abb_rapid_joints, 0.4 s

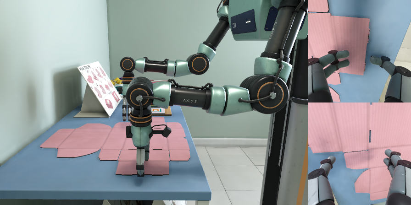R joints 27 -5 68 3 -95 -87, 559 -163 52, -1 13 -99, 1 99 13, 119, tips 0 -68 145, 12 68 147, -12 68 147. L joints 10 7 86 15 -96 -90, 474 250 21, 0 -14 -99, 1 99 -14, 44, tips 0 31 130, 12 -30 130, -12 -30 130. Torso joints 788. Base. Camera 434 872 373, 1 -97 -24, -100 -1 0
T_ROB_R: MoveAbsJ [26.8,-5.3,68.5,3.1,-95.3,-86.7], vmax, fine, tool0;
T_ROB_R: g_MoveTo 119.0;
T_ROB_R: Set_thumb [0.0,-68.4,145.3];
T_ROB_R: Set_index [11.5,67.7,146.5];
T_ROB_R: Set_middle [-11.5,67.7,146.5];
T_ROB_L: MoveAbsJ [9.9,7.0,86.4,15.1,-96.0,-90.2], vmax, fine, tool0;
T_ROB_L: g_MoveTo 43.7;
T_ROB_L: Set_thumb [0.0,31.0,129.6];
T_ROB_L: Set_index [11.5,-29.8,130.2];
T_ROB_L: Set_middle [-11.5,-29.8,130.2];
Set_torso [787.6];
Set_base [0.0,0.0,0.0];

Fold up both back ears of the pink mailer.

T_ROB_R: MoveAbsJ [29.7,-6.0,61.4,2.6,-90.7,-86.3], vmax, fine, tool0;
T_ROB_R: g_MoveTo 118.8;
T_ROB_R: Set_thumb [0.0,-68.0,145.6];
T_ROB_R: Set_index [11.5,67.2,146.5];
T_ROB_R: Set_middle [-11.5,67.2,146.5];
T_ROB_L: MoveAbsJ [9.8,7.0,86.6,15.1,-96.0,-90.2], vmax, fine, tool0;
T_ROB_L: Set_index [11.5,-29.7,129.7];
T_ROB_L: Set_middle [-11.5,-29.7,129.7];
